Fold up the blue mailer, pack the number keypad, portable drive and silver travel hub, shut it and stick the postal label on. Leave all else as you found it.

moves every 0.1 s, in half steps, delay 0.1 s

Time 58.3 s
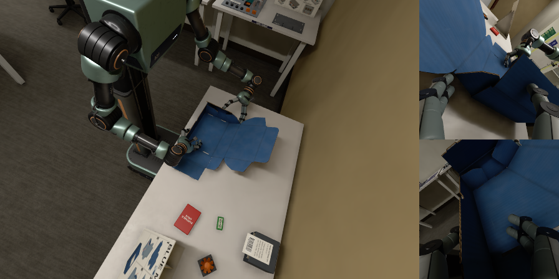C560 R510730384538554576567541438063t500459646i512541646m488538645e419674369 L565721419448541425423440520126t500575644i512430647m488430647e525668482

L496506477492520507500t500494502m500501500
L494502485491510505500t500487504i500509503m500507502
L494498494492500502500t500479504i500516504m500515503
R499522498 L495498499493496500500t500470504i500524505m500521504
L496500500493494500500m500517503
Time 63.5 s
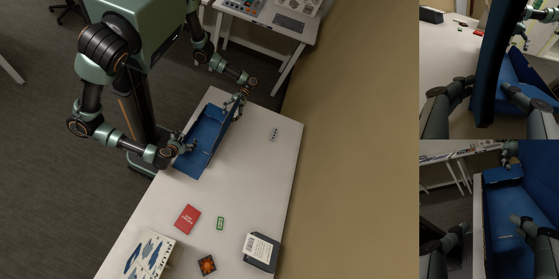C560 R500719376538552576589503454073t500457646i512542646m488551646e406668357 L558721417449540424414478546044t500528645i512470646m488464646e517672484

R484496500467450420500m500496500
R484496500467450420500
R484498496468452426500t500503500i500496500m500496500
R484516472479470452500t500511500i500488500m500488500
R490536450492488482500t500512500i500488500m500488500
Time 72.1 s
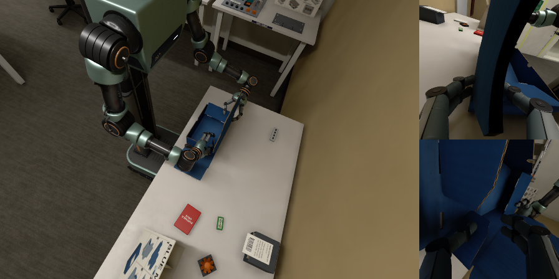C560 R528723373548547574492418557041t500470646i512528647m488528647e429675358 L559721418449540423414478545043t500528645i512470646m488464646e517672485

R437488423488496523500
R425478439476514542500
R418472451469524550500
R419474452469524550500
R422492453477520539500
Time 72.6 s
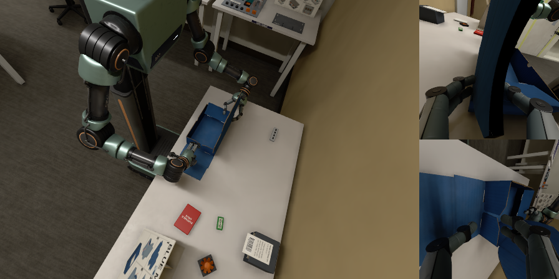C560 R508719354534571562520431569040t500470646i512528647m488528647e412665341 L559721418449540424414478546043t500528645i512470646m488464646e517671485

R423512455486514527500
R425532458494506513500
R429540463
R454528476498500501500
R484510493
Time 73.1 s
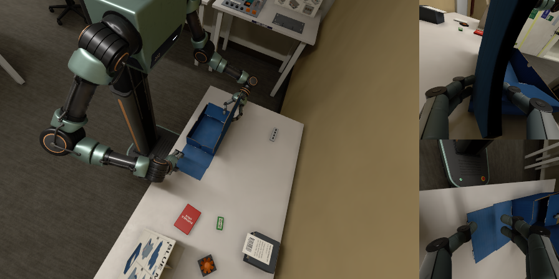C560 R488725343525582552537442573040t500471646i512528647m488528647e400651330 L559721418449540424414478546043t500527645i512470646m488464646e517671485

hold
hold
hold
hold
R508510502500498500500
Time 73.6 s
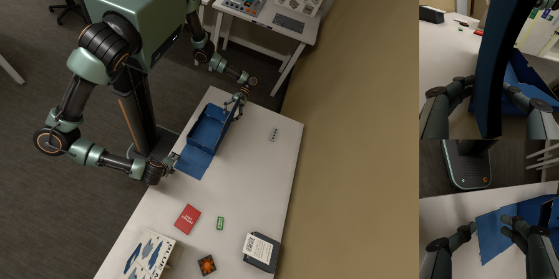C560 R487725342525582551537443573040t500471646i512528647m488528647e400651330 L559721418449540424414478546043t500527645i512470646m488464646e517671485

R514520504500494500500
R513528506
R508532509
R507520517
R511506523500500500500
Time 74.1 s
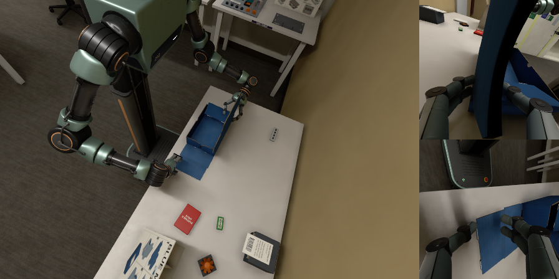C560 R490732344524582552535443574038t500473646i512528647m488528647e404659337 L559721418449540424414478546043t500527645i512470646m488464646e517671485

R509492520t500498500
R506482515
R506470515
R508458514
R510456517t500506499
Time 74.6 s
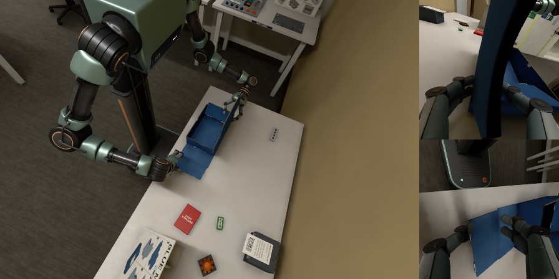C560 R491727347524582552535443575045t500465646i512528647m488528647e404659338 L559721418449540424414478546043t500527645i512470646m488464646e517672485

R513458522t500507499
R515460530t500509499
R518464536t500511499
R520470539t500512498
R518476536t500506499i500507500m500507500
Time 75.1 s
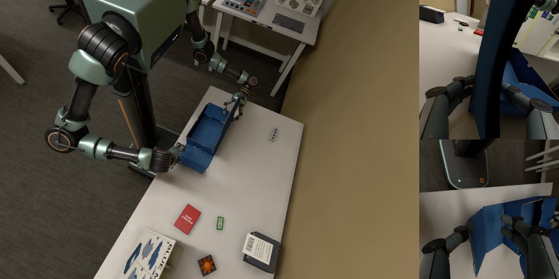C560 R494716353523583551535444575043t500468646i512528647m488528647e403658337 L559721418449540424414478546043t500527645i512470646m488464646e517671485

R504492500509504499500t500499499i500510500m500510500
R491504457516514504500t500493500
R498514434538538517500t500491501
R515518435558562528500
R525520439569572534500t500496501
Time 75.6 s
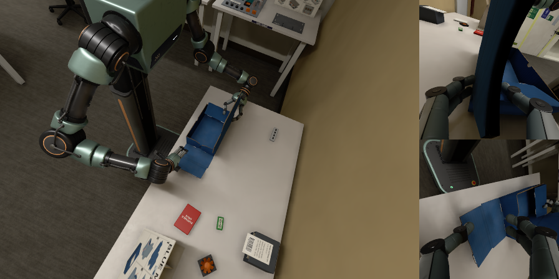C560 R494717345528574561553435554056t500464645i512537647m488537647e403653329 L559721418449540424414478546043t500527645i512470646m488464646e517672485

R525520444571576535500t500498500
R524520446571574535500
R523522447570574536500
R524522446570576536500
R525522451564570534500
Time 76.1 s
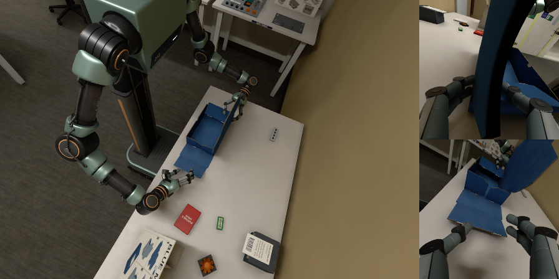C560 R502723328561538569578459453060t500461646i512538647m488538647e413659330 L559721418449540424414478546043t500527645i512470646m488464646e517671485

R535532461547552526500
R546544475526530513500
R541550487510514506500
R530546496
R514528501
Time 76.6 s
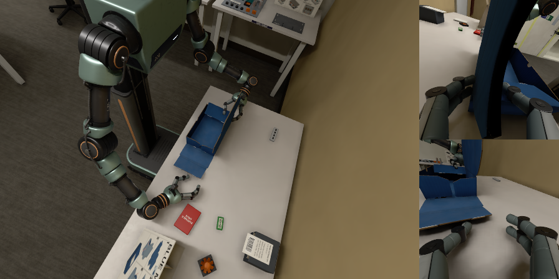C560 R512734321575531559565484426060t500461646i512538647m488538647e428666333 L559721418449540424414478546043t500527645i512470646m488464646e517672485

R505510501
hold
hold
R508498525
R516492546
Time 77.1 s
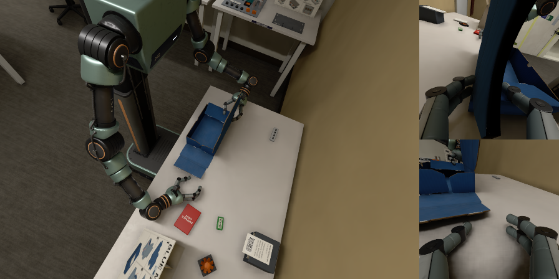C560 R513735321574531559565483426060t500461646i512538647m488538647e430666333 L559721418449540424414478546043t500527645i512470646m488464646e517671485

R515466542
R512438528501500502500
R516434532513498511500
R524440544527496522500
R530450555533496529500
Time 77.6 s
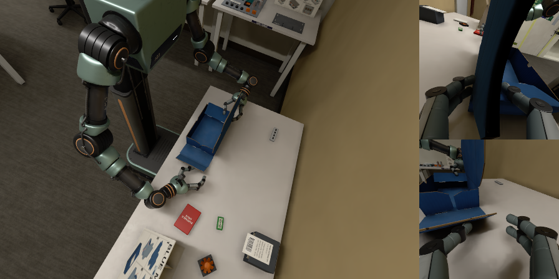C560 R518722333571532563567496426059t500461645i512538647m488538647e420665336 L559721418449540424414478546043t500527645i512470646m488464646e517671485

R531460561535496533500
R533470569537498539500t500499500
R532482571536500546500
R530494575534506554500
R528504579533512560500t500499500
